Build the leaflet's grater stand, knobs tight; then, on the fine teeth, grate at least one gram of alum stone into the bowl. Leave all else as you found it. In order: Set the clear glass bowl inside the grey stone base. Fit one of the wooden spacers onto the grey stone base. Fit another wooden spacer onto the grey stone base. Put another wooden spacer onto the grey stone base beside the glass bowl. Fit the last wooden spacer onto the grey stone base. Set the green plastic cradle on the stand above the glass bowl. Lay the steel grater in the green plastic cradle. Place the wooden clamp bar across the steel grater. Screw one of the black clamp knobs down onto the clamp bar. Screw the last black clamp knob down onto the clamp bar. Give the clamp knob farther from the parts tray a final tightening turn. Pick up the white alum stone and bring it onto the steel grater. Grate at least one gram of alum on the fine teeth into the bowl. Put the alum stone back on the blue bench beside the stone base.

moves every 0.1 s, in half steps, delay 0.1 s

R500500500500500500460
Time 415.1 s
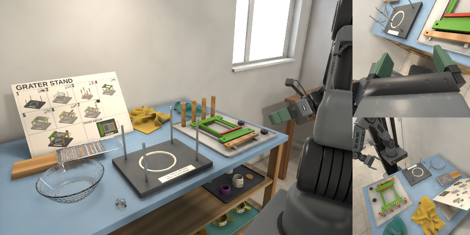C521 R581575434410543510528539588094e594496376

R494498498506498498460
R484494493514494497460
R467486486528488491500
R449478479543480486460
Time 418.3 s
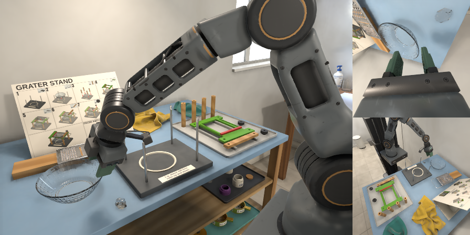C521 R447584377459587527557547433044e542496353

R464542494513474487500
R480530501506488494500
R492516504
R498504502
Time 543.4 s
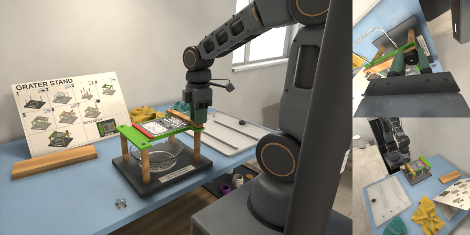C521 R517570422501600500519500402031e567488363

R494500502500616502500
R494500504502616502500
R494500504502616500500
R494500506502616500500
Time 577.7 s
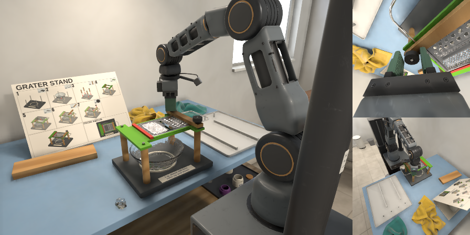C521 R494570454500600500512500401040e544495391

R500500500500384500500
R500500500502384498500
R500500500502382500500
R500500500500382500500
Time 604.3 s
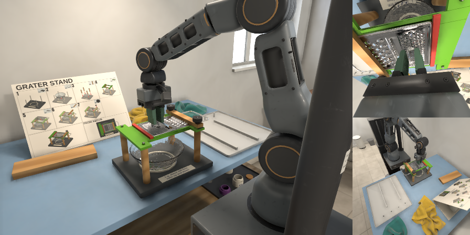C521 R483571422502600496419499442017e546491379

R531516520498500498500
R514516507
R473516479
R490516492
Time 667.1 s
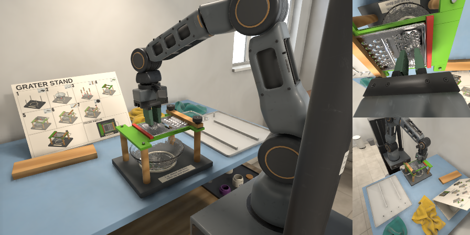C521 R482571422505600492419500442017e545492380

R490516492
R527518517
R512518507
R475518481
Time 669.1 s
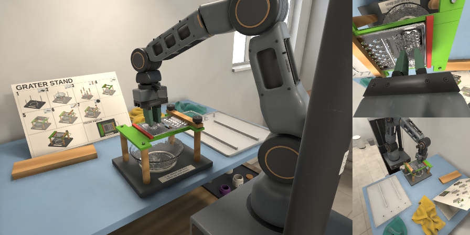C521 R482571422505600492419500442017e545492380

R490516492
R527518517
R512516507
R471516479
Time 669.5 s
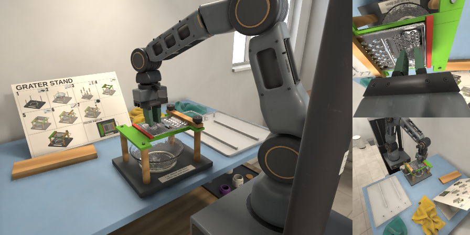C521 R482571422505600492419499442017e545492380

R461516470
hold
R496518496
hold
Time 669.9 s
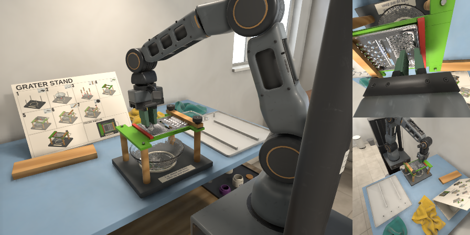C521 R478571419506600493419501442016e542492380

hold
hold
R527516517
R548516532
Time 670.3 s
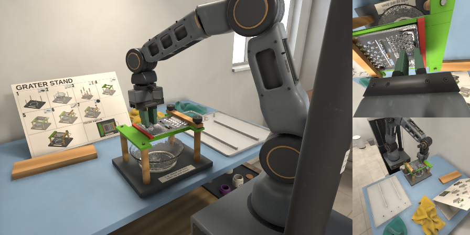C521 R478571419506600493419501442016e542492380

R517516511
R475516481
R490516492
R527518517
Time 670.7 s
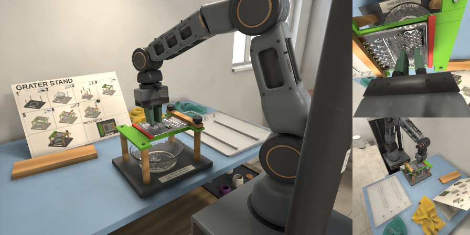C521 R481570420505600492419500442016e543492380

R512516507
R475516481
R490516492
R527518519
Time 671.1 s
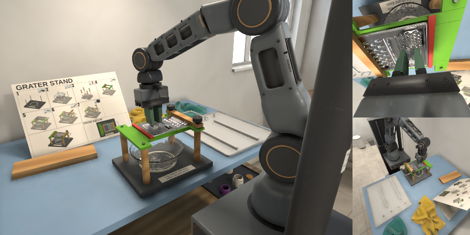C521 R481570420505600492419500442016e543492380

R512516507
R475518481
R490518492
R527518517
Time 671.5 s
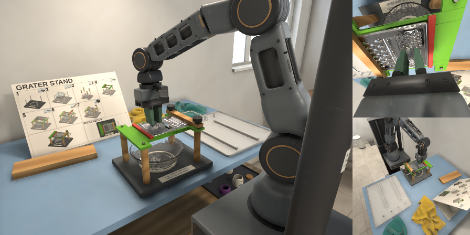C521 R481570421505600492419500442017e543492380

R512516507
R475516481
R490516492
R529518518
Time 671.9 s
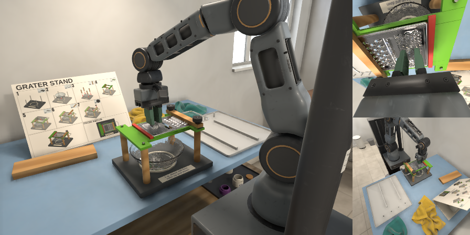C521 R482571421505600492419500442017e543492380

R512516507
R475518481
R490516492
R527518517
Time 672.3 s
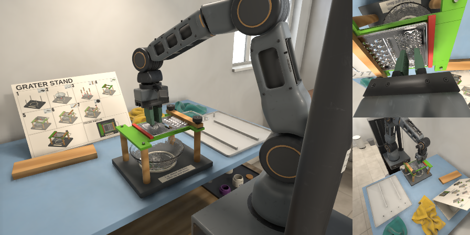C521 R481571420505600492419500442017e543492380

R512516507
R475516481
R490516492
R527518517
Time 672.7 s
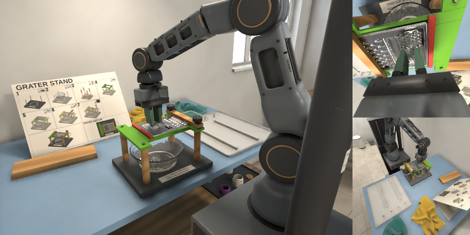C521 R481570420505600492419500442017e543492380

R512516507
R475516481
R492516492
R527518517
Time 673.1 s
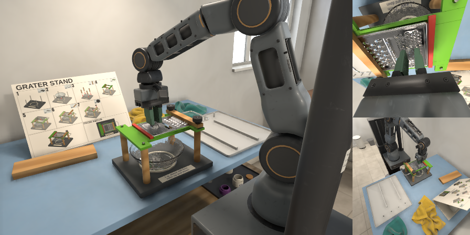C521 R481570420505600492419500442016e543492380

R512516507
R475516481
R490516492
R529518519
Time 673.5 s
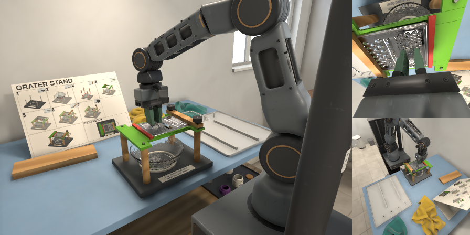C521 R481570420505600492419500442017e543492380

R512516507
R475516481
R490516492
R527518517
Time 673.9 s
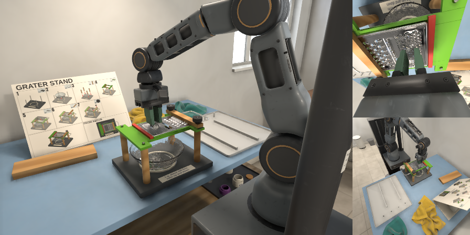C521 R481570420505600492419500442016e543492380

R512516507
R475518481
R490516492
R527518517
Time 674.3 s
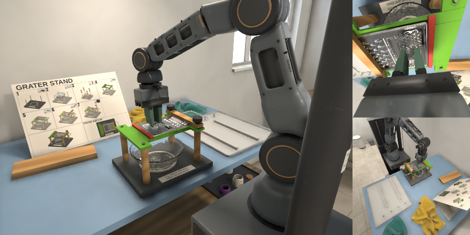C521 R481570420505600492419500442017e543492380

R512516507
R477516481
R490518494
R527518519
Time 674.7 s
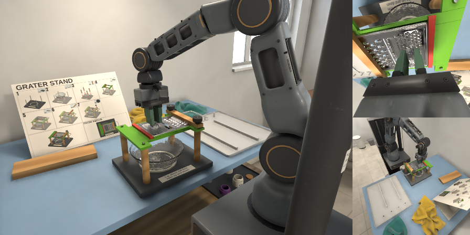C521 R481570420505600492419500442016e544492380

R512516507
R475518481
R490516492
R527518517
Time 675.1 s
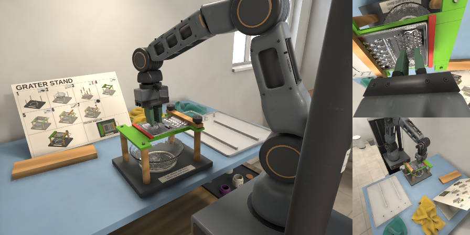C521 R481570421505600492419500442017e543492380

R512516507
R475516481
R490516492
R527518517
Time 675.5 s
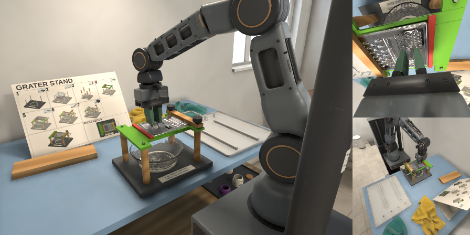C521 R481570421505600492419500442017e543492380

R512516507
R475516481
R490516492
R529518518
